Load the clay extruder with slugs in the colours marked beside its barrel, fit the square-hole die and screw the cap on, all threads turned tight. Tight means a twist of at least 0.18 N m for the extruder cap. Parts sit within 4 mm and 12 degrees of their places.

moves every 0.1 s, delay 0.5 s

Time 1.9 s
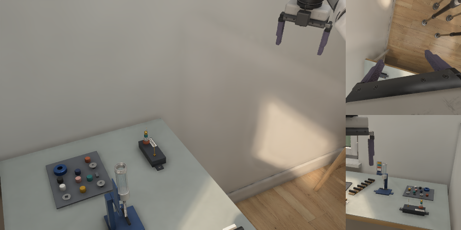C533 R596592478505599512583503444110e602561385

hold
B504500500
B514500500
B528500500
B542500500
B553500500
B561500500
B566500500
B568500500
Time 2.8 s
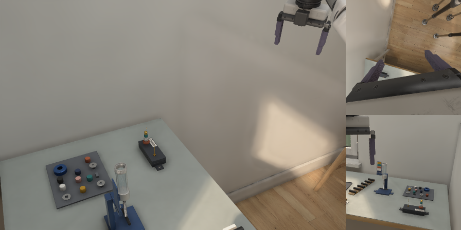C533 R594591478505599512583503444110e600561384

B566500500
B560500500
B551500500
B539500500
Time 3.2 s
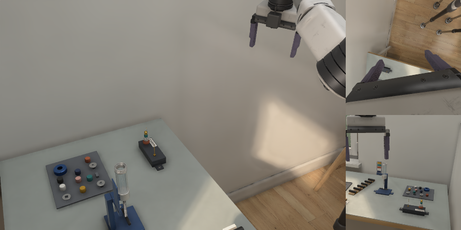C533 R569591472505599512583503444110e574561379

B526500500
B512500500
B503497502
B501492505
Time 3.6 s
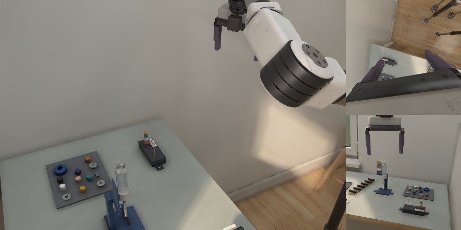C533 R544592467505599512583503444110e550561373

B503486509
B507480512
B509474516
B511469519
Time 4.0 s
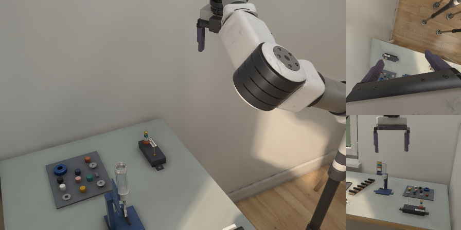C533 R537592465505599512583503444110e543561372

B512464522
B513461524
B514458526
B515457527
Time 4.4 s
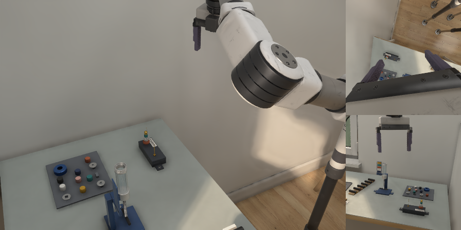C533 R533591467505599513584503447110e542561373

B515455527
B515455527
B514456527
B514459526
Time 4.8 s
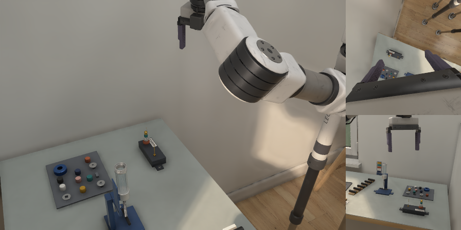C533 R522592471504599513588503452110e537561378

B513461524
B512465522
B510469519
B508474516
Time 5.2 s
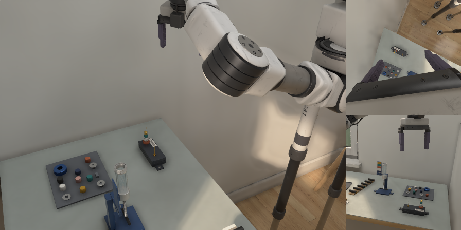C533 R509592475503599513591503459110e530561383

B506479513
B505485509
B503492505
hold
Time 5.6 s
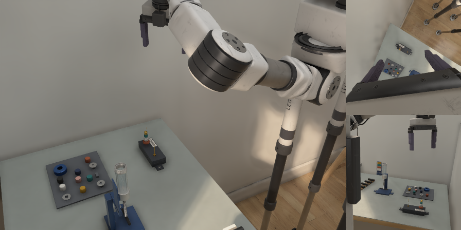C533 R496592477502599513594503465110e523561388

hold
hold
hold
hold
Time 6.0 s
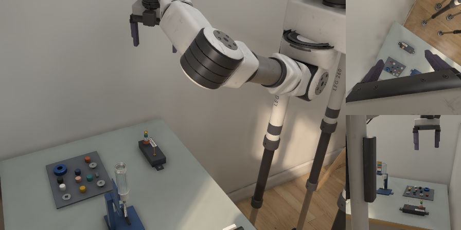C533 R490592478502599513595503468110e520561390

R493507496502495501460
R485515491504490502460
R478523486506485503460
R475525485507483503460
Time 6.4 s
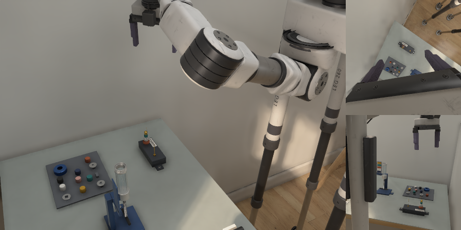C533 R491592478501599513595503468110e521561390

R474526484508482503460
R474526484508482504460
R474526484507482504460
R474526484507482504500
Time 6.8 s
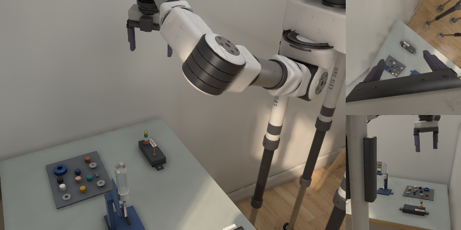C533 R486597475497598518598506480088e522564385

R473525484507482504500
R473526483507482504500
R473526483507482504500
R474525484507482504500
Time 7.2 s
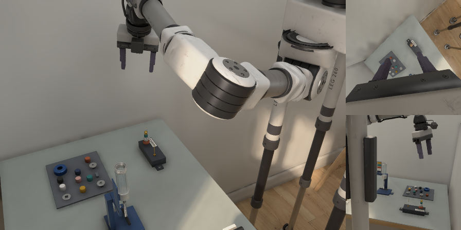C533 R475607469487596526599512506058e527572377

R474525483508482504500
R473525483508482504500
R473526482507482503500
R474525483507482503500
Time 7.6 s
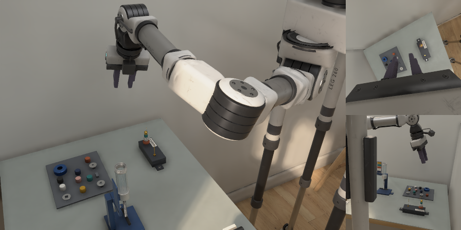C533 R464618462475592530594515532030e531579372

R474525483507482504500
R474525482507482504500
R473526481507482504500
R473526481507482504500
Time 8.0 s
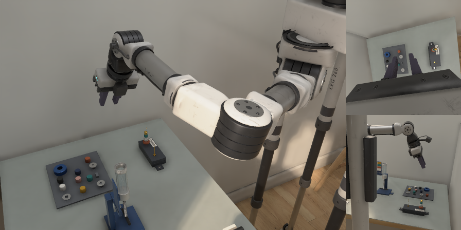C533 R454628455463587532582514556030e534587368

R475526482507482504500
R476527483507482504500
R480530486507482504500
R484532489507483504500
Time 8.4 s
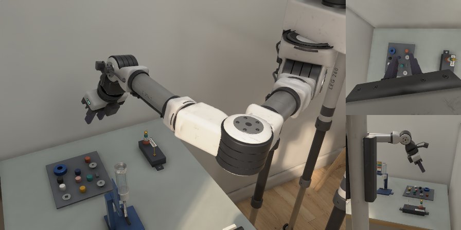C533 R443639448451582529565511575030e535595366

R491532493507484503500
R496528496506486503500
R499519499
R499510500501497501500
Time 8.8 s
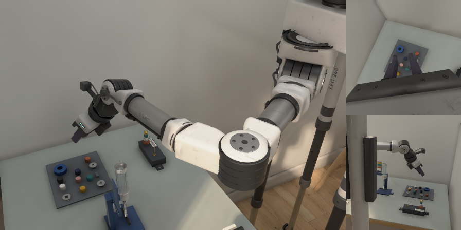C533 R433650442441577524543506590030e536605367

R500504499
R500502500
R500501500
hold
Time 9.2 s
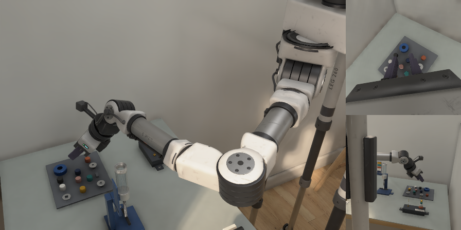C533 R431661440434573518526500596030e537616368

hold
hold
R497511502
R493521505499501499500
R492528507
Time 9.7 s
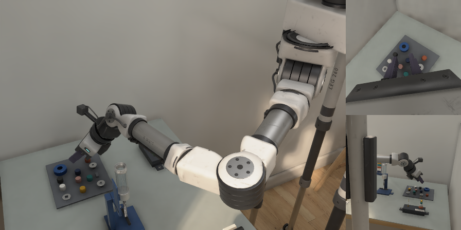C533 R431663440434573518526500597030e537617368

R492526507
R495519504
R498510502
R500503499
hold
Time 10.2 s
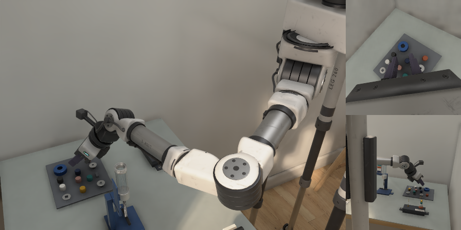C533 R429668441435574518527500596030e536619370

R500501500
hold
hold
hold
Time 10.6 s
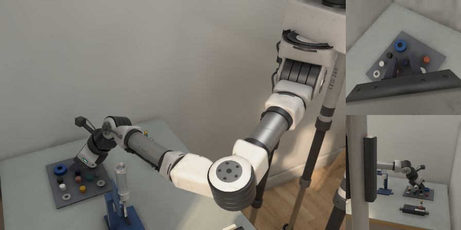C533 R428675443435574518527500596030e534623373

R500501500
R500503500
R501505500
R501506501
R501507501
R501507501
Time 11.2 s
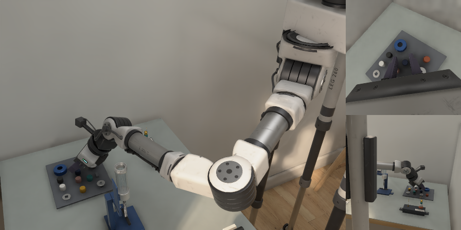C533 R428675443435574518527500596030e534623373

R501506500500500500495
hold
R500502500
R499501500500500500495
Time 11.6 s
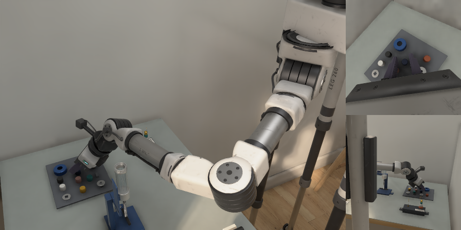C533 R428677443435574518527500596030e535625373

hold
R500500500500500500495
hold
R500500500500500500495
